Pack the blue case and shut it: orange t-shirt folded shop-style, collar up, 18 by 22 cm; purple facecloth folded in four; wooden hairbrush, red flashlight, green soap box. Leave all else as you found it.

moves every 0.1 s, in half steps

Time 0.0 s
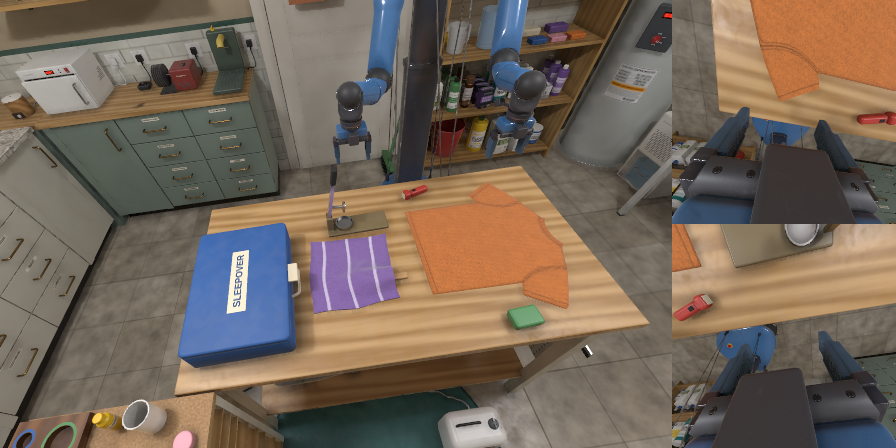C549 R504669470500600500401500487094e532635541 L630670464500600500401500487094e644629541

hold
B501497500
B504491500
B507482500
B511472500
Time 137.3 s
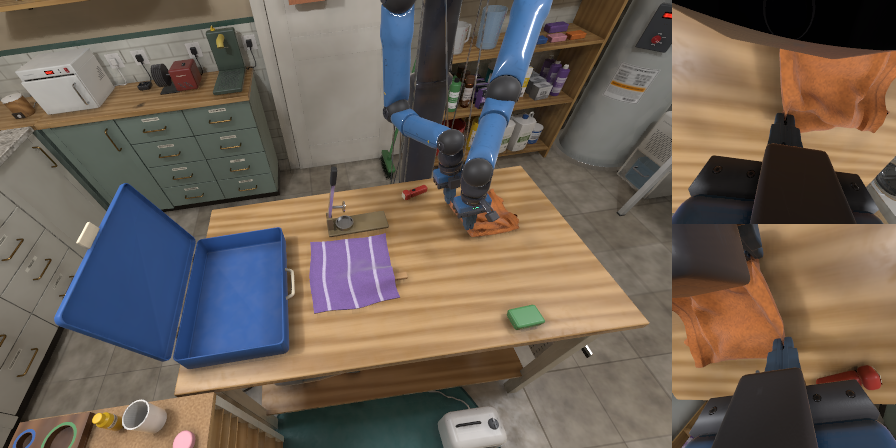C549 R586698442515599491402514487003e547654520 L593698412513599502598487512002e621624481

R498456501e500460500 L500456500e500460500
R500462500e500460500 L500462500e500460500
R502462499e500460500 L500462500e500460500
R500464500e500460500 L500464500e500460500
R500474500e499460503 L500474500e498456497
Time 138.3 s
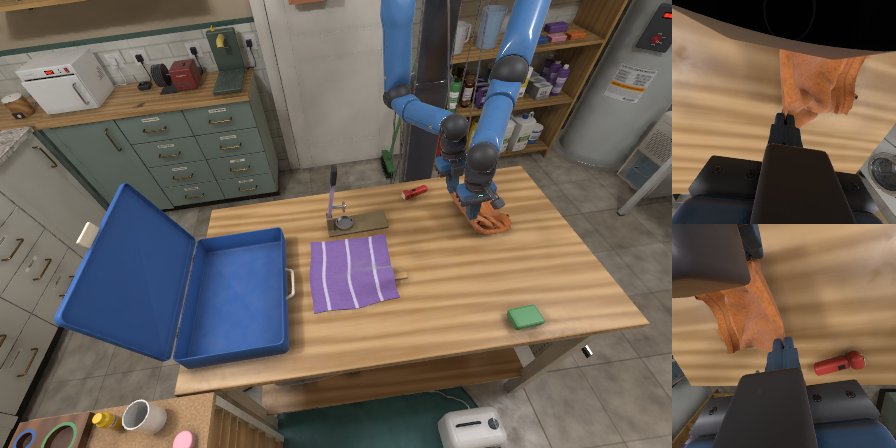C549 R586687442515599492402514487003e547640520 L593688412513599502598487512002e621610480

hold
R499496503 L500496500
R499480503496502500500 L498484501498500501500
R501462502491502500500 L496470500
R503458501489500501500 L497466502497498502500
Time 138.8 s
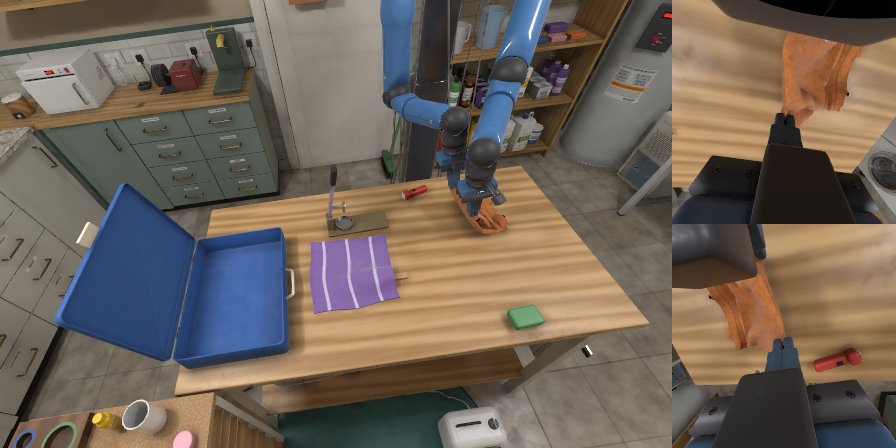C549 R586682442515598487402513487003e547640521 L592683412513599501598487513002e621612481

R503462501490500503500 L500466500497498504500
R502464499490500503500 L502468499498498505500
R502466499490500503500 L502468499498498505500
R501468497491498505500 L502470499498498505500
R501466497490498506500 L501470497497498506500
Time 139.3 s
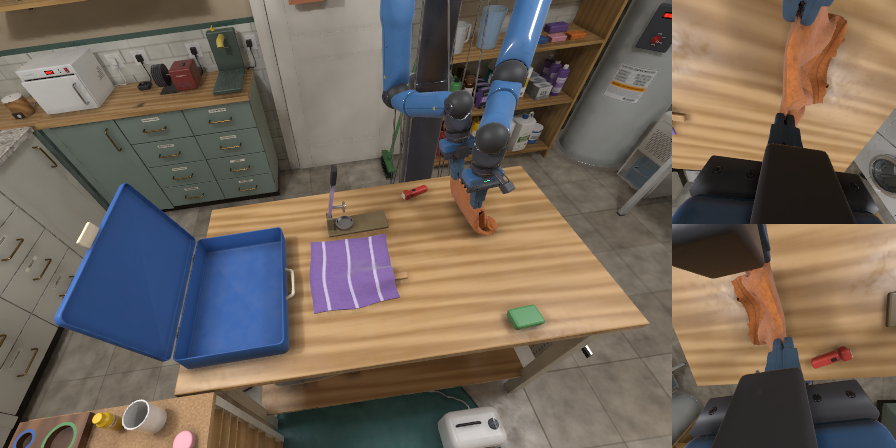C549 R586672441511597478401508485003e546640523 L593674412507600499599493515002e623615484

R501466497490498506500 L503470496497498506500
R502468499492498507500 L503468498497498506500
R503468498492496507500 L503468498498496508500
R503468496491496508500 L503470498498496508500
R502468495491496508500 L504472495498494508500
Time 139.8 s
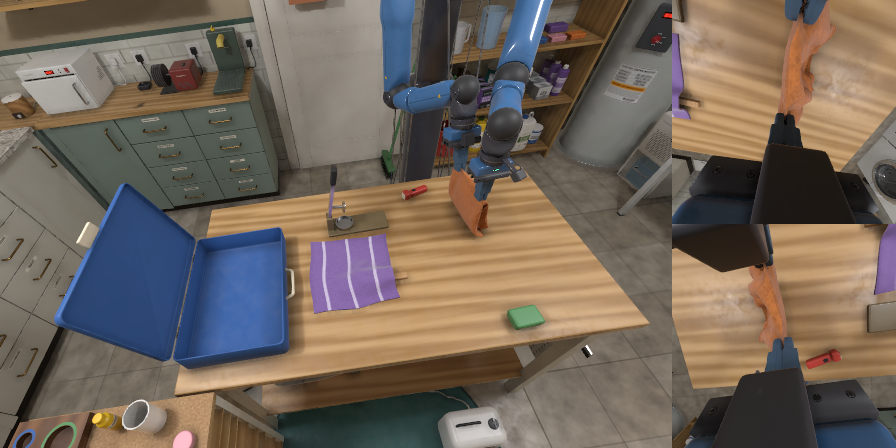C549 R587663441506595470402500482003e547640522 L594666411500600496598500518002e626617485

R499468494492494509500 L504472495496494509500
R498470492492490509500 L505470493494492510500
R499470489490488510500 L507470492495488512500
R498470488489486513500 L508470491495486512500
R497468486489484513500 L510472490493484513500
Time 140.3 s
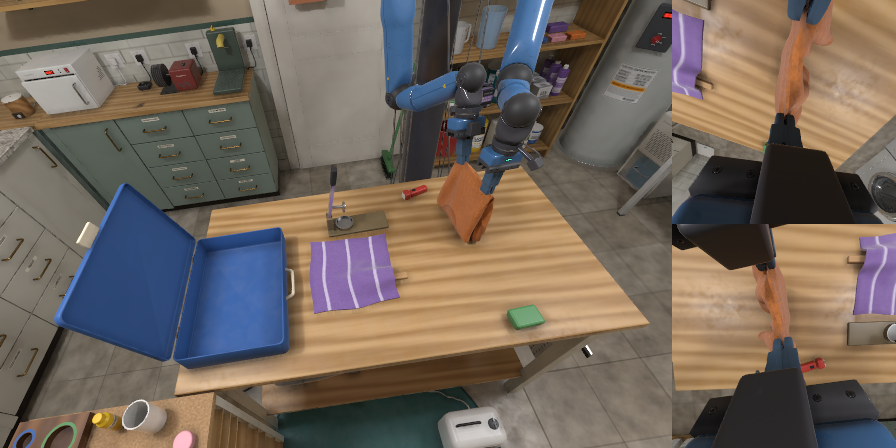C549 R586655438500592461405488472003e549640520 L595658409491599491595512528002e629619486

R498470485491482512500 L512472489494482515500
R497474483491482512500 L512474489494482515500
R496474481491482512500 L512474489493482513500
R496474481492482511500 L512476489493482513500
R495476480493480513500 L512478489495482512500
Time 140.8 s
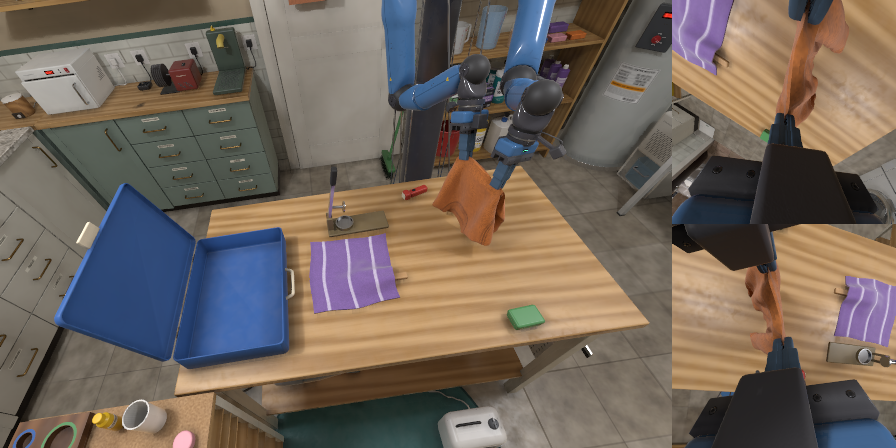C549 R585647433498589454413475457003e551640517 L599651405480596482587526543002e634621487

R495478480494480515500 L514480488494480510500
R496480477496480514500 L515480487492478511500
R494480473496478514500 L515480487493476513500
R493482472497478515500 L515480487493476513500
R495482471497478515500 L515482487492474511500
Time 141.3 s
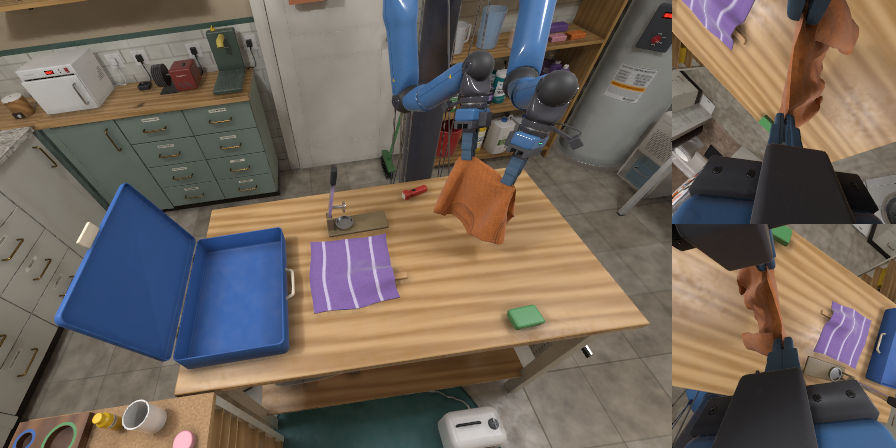C549 R584642425495587450428463442003e554639511 L603645402475592472572538559002e637623489

R497482470497476515500 L515484487492474511500
R496482468494476515500 L515482487491474512500
R495482466494476515500 L515482487492474509500
R496482468496478514500 L515484489491474508500
R497484467496478514500 L515484489491474508500
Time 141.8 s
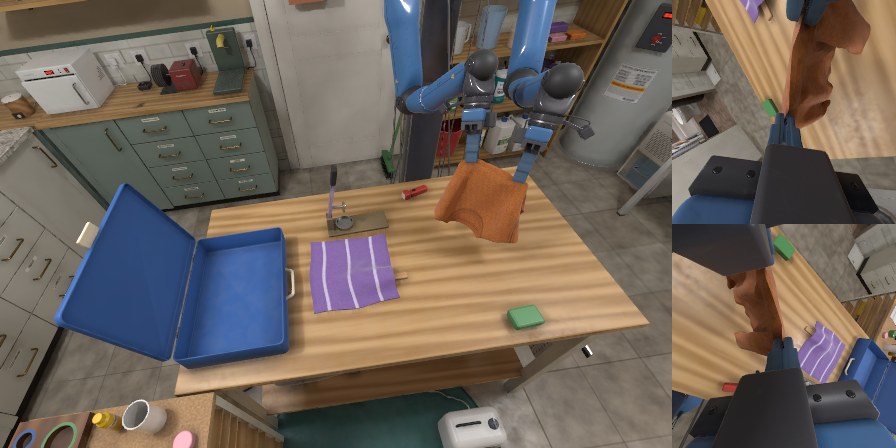C549 R583638417495584446446453430003e556637505 L607641398475588459553548570002e639625492

R497484467495478512500 L515486489492474507500
R498486469495478512500 L513486490492474507500
R498486469494480510500 L511486491492476507500
R501484469494480510500 L509486492493476504500
R501484469494480510500 L509486492493476504500
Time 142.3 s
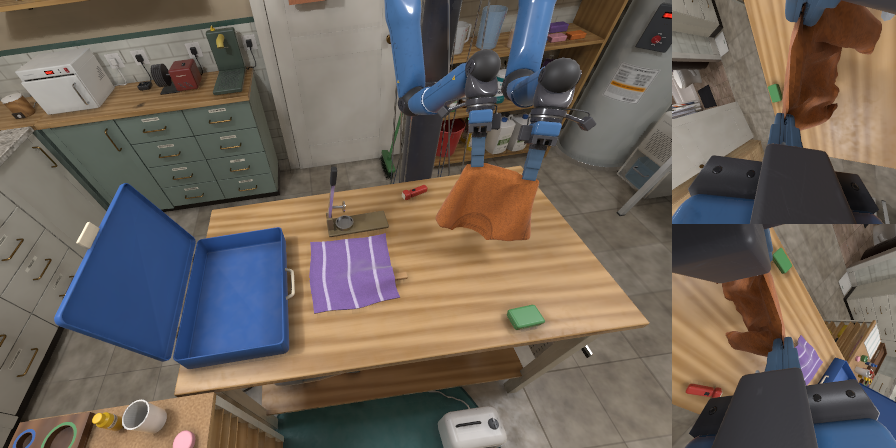C549 R583634407498581442469444423003e557635499 L611637396482583447530556577002e639627494

R501486469494482510500 L509486492493476504500
R501488469494482510500 L510486494493476504500
R503486469493480508500 L509488495492476502500
R503486469493480508500 L508488493492478502500
R504488470495482507500 L508488493494478501500
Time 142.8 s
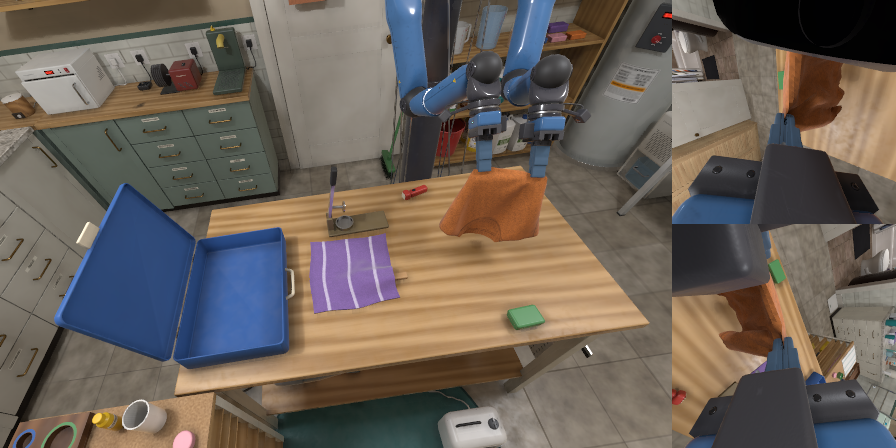C549 R583630398502578437489438422003e558633494 L613633394493578438511562577002e638628496

R504486470495482507500 L508488493494476501500
R504488470493482508500 L506488494494476501500
R506490469493482508500 L506488494494476501500
R506488469495484507500 L506488494494478501500
R507490471495484507500 L504490495496478500500
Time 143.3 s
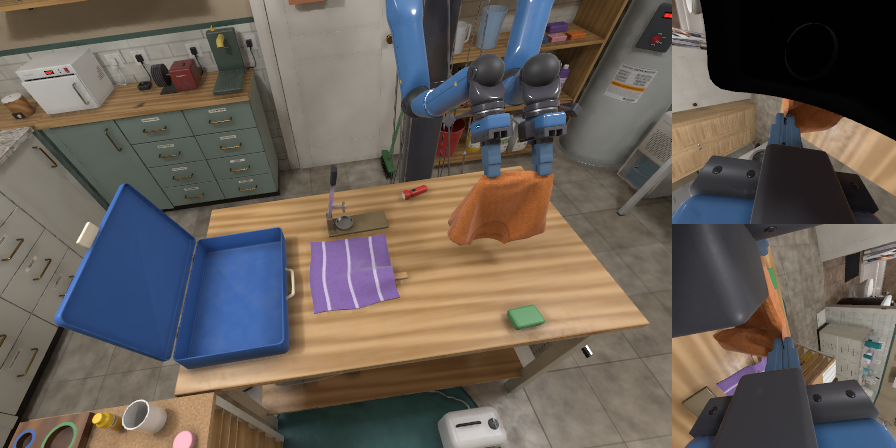C549 R585627389507575434506434425003e558631489 L615630392506575434494567574002e635627496

R504494482496490505500 L503494496498486501500
R502496495
hold
L501498502
hold
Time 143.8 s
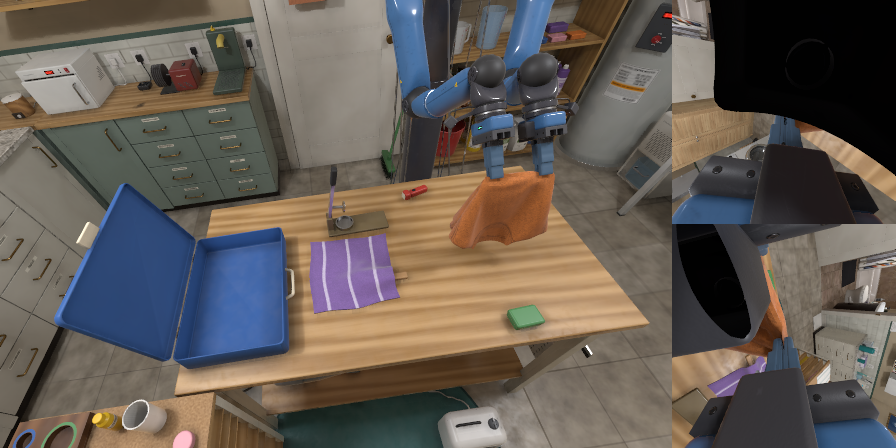C549 R585627388508574434509433426003e559630487 L615630391508574434491567574002e634626495

hold
hold
R500500500500498500500
hold
hold
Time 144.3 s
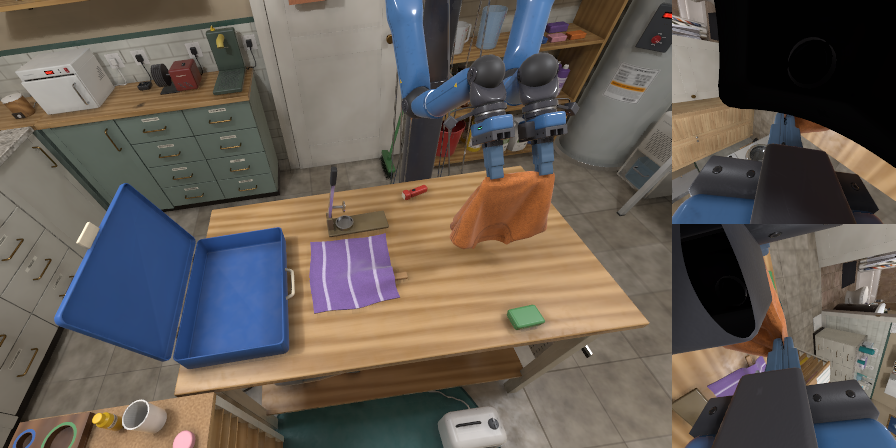C549 R585627388509574434509433426003e558630487 L615630391508575434491567574002e634626495

hold
hold
hold
hold
hold
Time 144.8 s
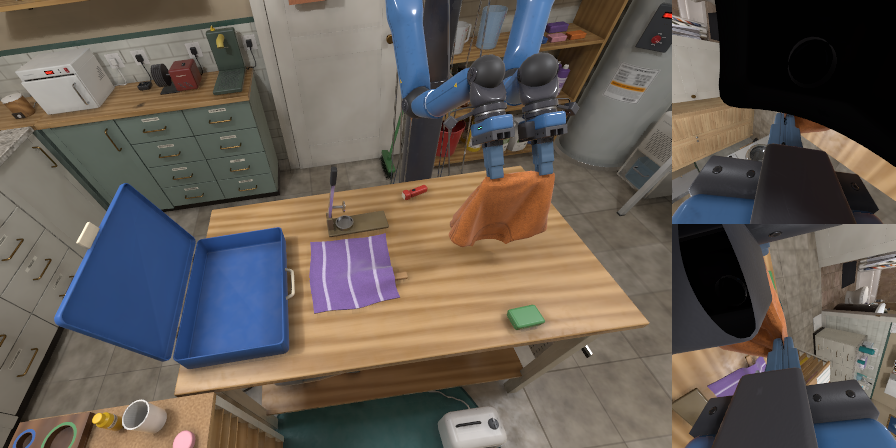C549 R585627388509574434509433426003e558630487 L615630391508575434491567574002e634626495

hold
hold
hold
hold
hold
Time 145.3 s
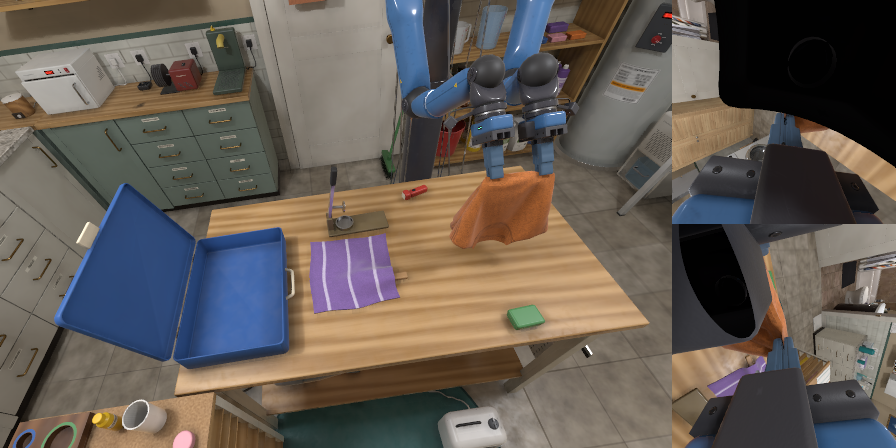C549 R585627388509574434509433426003e558630487 L615630391508575434491567574002e634626495

hold
hold
hold
hold
hold
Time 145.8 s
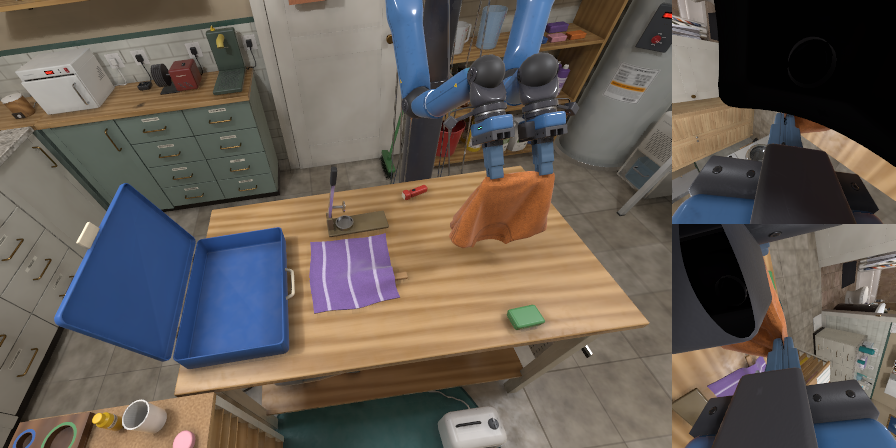C549 R585627388509574434509433426003e558630487 L615630391508575434491567574002e634626495

hold
hold
hold
hold
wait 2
R504504528501500502500 L505506529
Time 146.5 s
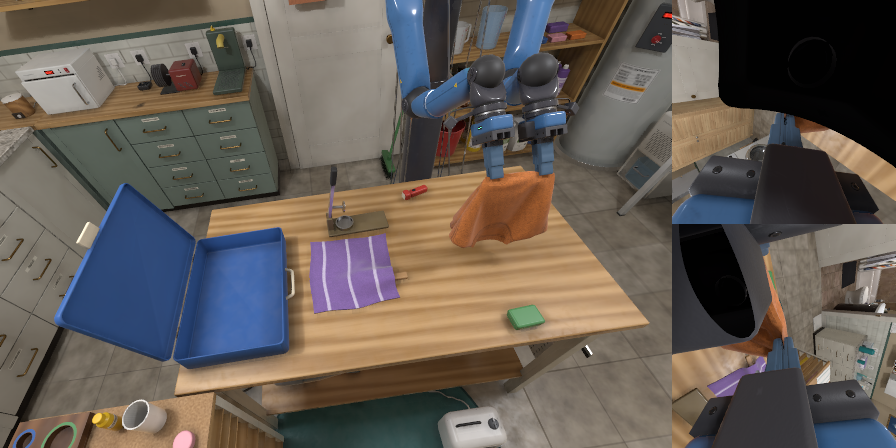C549 R585627388509574434509433426003e558630487 L615630391508575434491567574002e634626495

R508510555503498501500 L509510557
R511510568503498501500 L511510568503500501500
R511510568503500501500 L510510566
R509510564504500503500 L509512564504498500500
R507512561505500502500 L509512561504498500500
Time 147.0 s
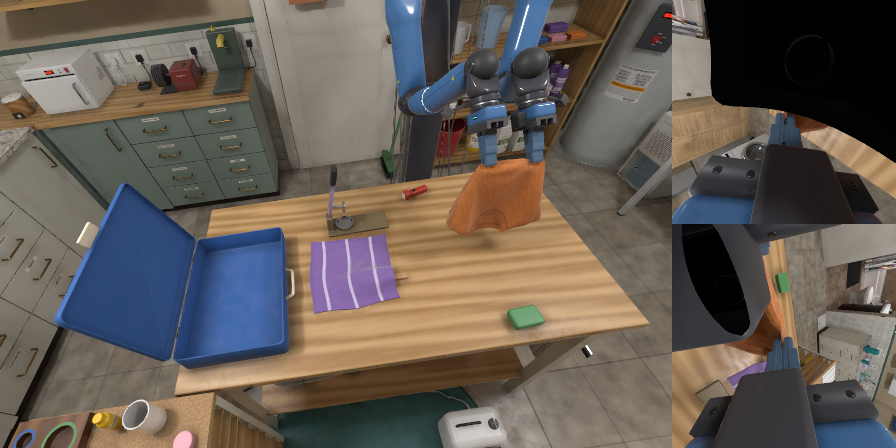C549 R587630405508576436510435425003e557635499 L618633408508576435490565575002e638633507

R507514558504500500500 L507514558504500500500
R509514557504500500500 L507514558505500502500
R508512560505500502500 L508512560505500502500
R508510560505498502500 L508512560504500500500
R508510560505498502500 L508512560504500500500
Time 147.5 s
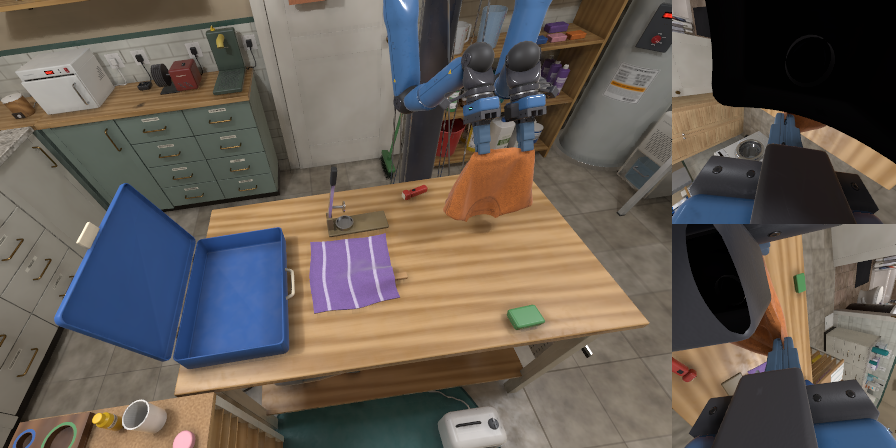C549 R590633421508579439511439422003e554638510 L620637425508578438490562578002e642638520

R506512559505500502500 L506512559507500501500
R505514557505500502500 L505512557507498501500
R506514556507500501500 L506512556507498501500
R507512561507500501500 L507512561505500502500
R507512565507500501500 L507512565507500501500
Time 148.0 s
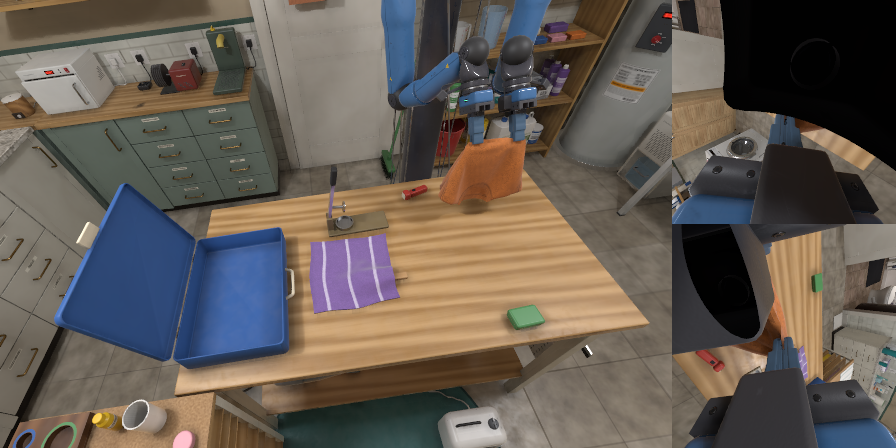C549 R591637437507582444511443418003e550640519 L622640441507582443489558581002e647640532

R506512568507500501500 L506512568507500501500
R504512569510500501500 L504512569508500502500
R504512569510500501500 L504514569510500501500
R505514566510500501500 L505514566510500501500
R506514563510498501500 L505512562510500501500
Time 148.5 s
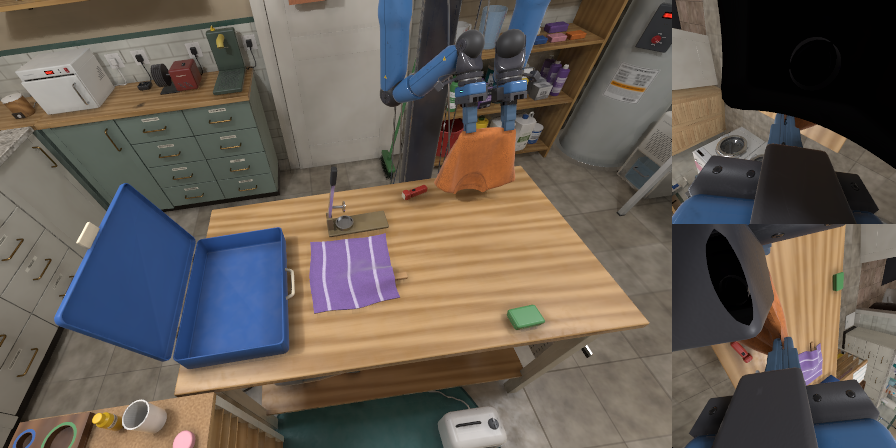C549 R593641456506586450511450414003e544641527 L623644460506586449489551585002e654640544

R506512559510498501500 L504512560510500501500
R503514554510500501500 L504514555510500501500
R502514549510500501500 L504514548510500501500
R504514539507500501500 L504514539507500501500
R503514530506500499500 L503514530507500501500
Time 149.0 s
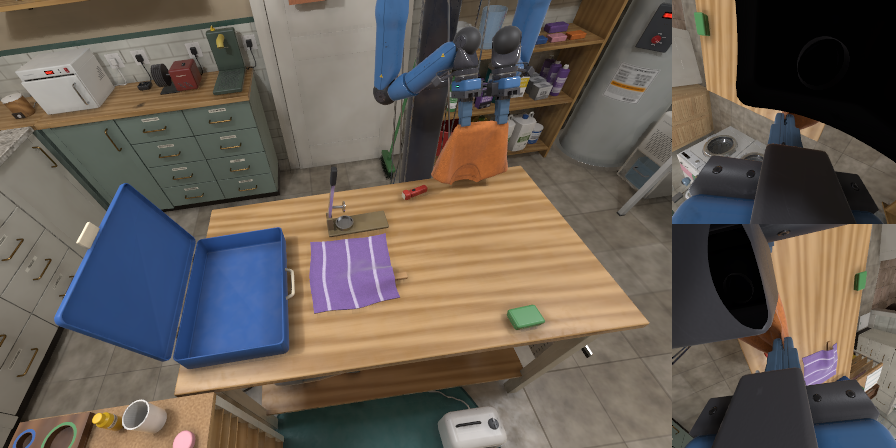C549 R594644470506590457512456411003e538640531 L624647474506590456489544589002e661639553

R504514519507500501500 L501512518505500502500
R502514508505500502500 L502512508505500502500
R503512496504500500500 L503512498504500500500
R501510490504500500500 L502512492504500500500
R503510485 L503512485
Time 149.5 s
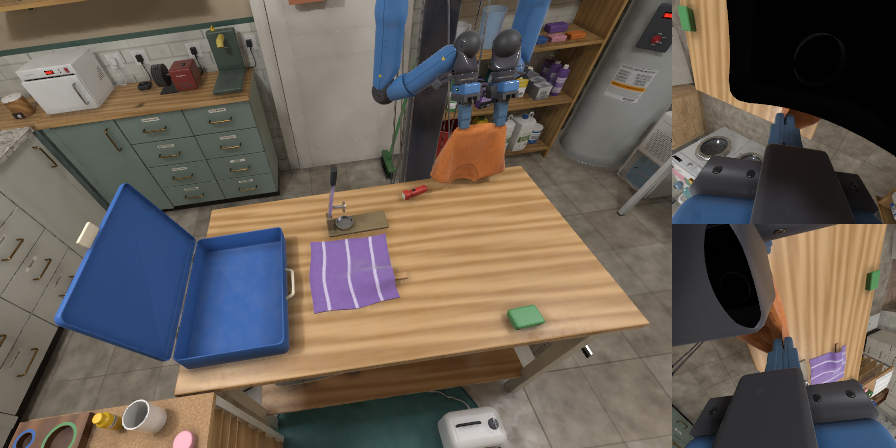C549 R594648472505592461512461409003e538640532 L625651476505592461489539591002e661639555

R504512482503500501500 L503512480503500501500
R503512477503500501500 L503512477503500501500
R505512472503500501500 L504512475503500501500
R506510469503500501500 L505510472
R504510470 L505510472502500499500
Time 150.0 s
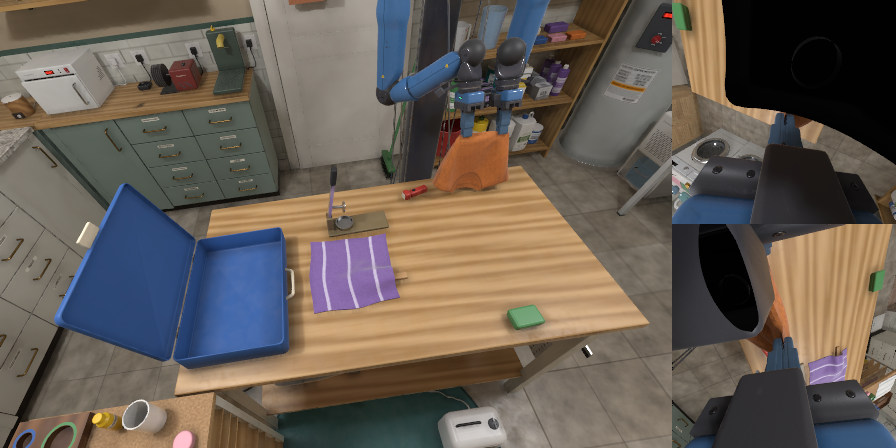C549 R596651465505593464512464408003e542640529 L626654469504593463488537592002e658640551

R502506483 L502506483
R500502496 L500502496
hold
hold
hold
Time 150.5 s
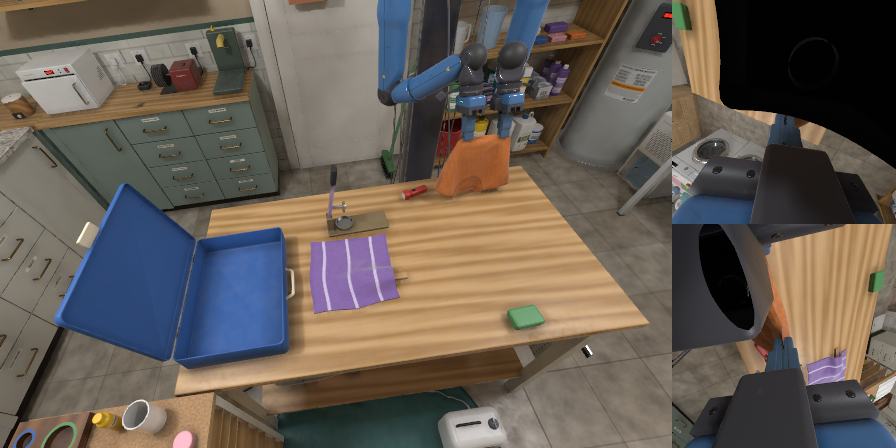C549 R596652463505593464512464408003e542640529 L626655467505593463489537592002e657640550

hold
R503506485503500501500 L504506486503500501500
R505512472 L504512475
R505514468504500500500 L504514470504498500500
R504514470504498500500 L502514471504498500500
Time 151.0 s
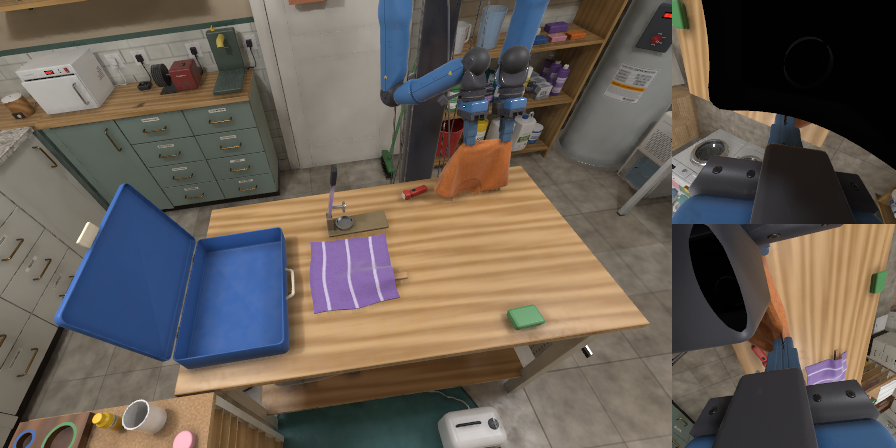C549 R597655458505594466512466407003e545641526 L627658463505594465488535593002e654640547

R502516471503500501500 L503514473503500501500
R503516473503500501500 L503514473503500501500
R505516472505500502500 L504516475505500502500
R504516470505500502500 L505516472505500502500
R503518469505500502500 L504516470505500502500
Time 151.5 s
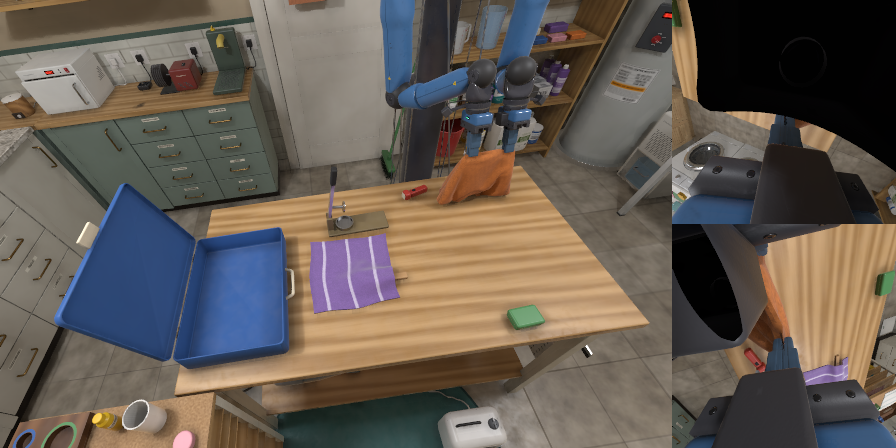C549 R598659450504595470513470405003e549640521 L628662455504595470488531594002e651641541

R503518469507500501500 L503516469505500502500
R505518468506500499500 L504518470506500499500
R503520469504500500500 L504518470506500499500
R502520471505500502500 L503520473505500502500
R505520472507500501500 L504520475505500502500
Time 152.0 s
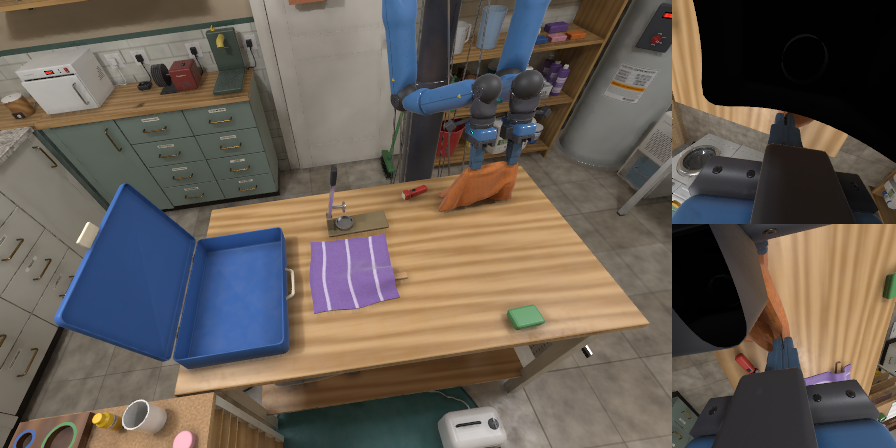C549 R599665442503597475513475404003e553639515 L629667447504597475488526596002e649640532

R505522472507500501500 L504520475507500501500
R503524473505500502500 L504522475507500501500
R502524476505500502500 L502522476507500501500
R502524476507500501500 L501524477507500501500
R502528476507500501500 L502524476507500501500
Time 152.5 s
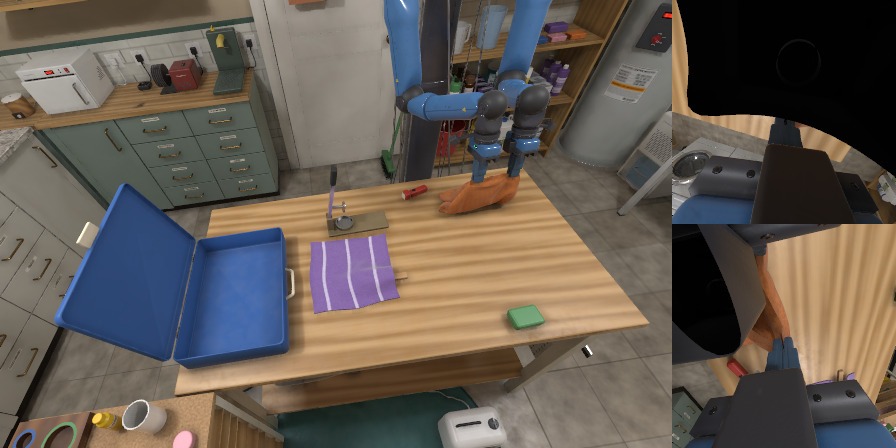C549 R600672434502598483513482402003e557638508 L630674440503598482488518598002e647639525

R502528476507500501500 L503526477508500502500
R503530477508500502500 L503528477508500502500
R503530477508500502500 L503528477507500501500
R503532477509500500500 L503530480507500501500
R503532480509500500500 L504530482508500502500
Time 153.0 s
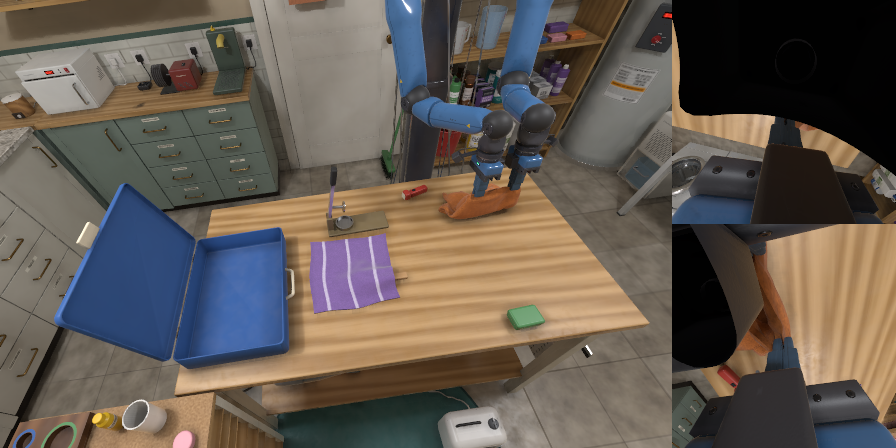C549 R601681427501600491513490401003e560635501 L631682433502599490487510599002e646637517

R502530483507500501500 L502530483508500502500
R500530484508500502500 L501530486509500500500
R501532486510500501500 L502528487509500500500
R502532487510500501500 L502528487508500502500
R502530487507500501500 L500528488508500502500
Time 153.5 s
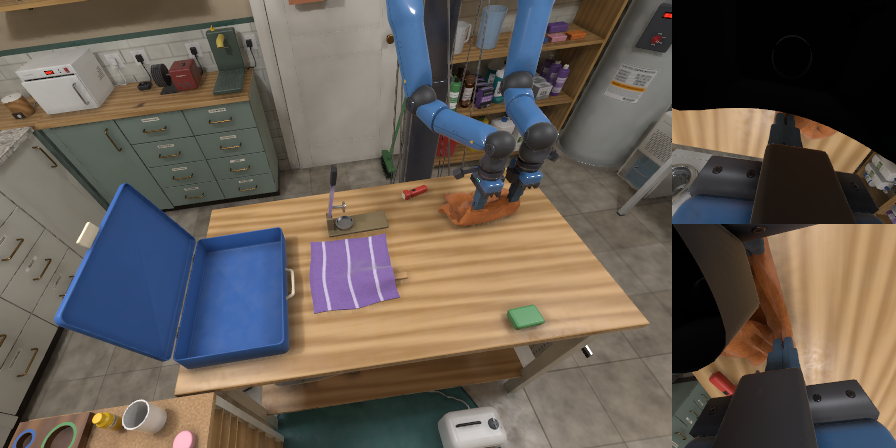C549 R601690423500600499513499401003e563632493 L631691429500600498487502599002e646635509

R501530490507500501500 L501530490510500501500
R502532492510500501500 L501530490510500501500
R501532490510500501500 L501530493510500501500
R500532491510500501500 L501530493507500501500
R501532493510500501500 L501528493507500501500
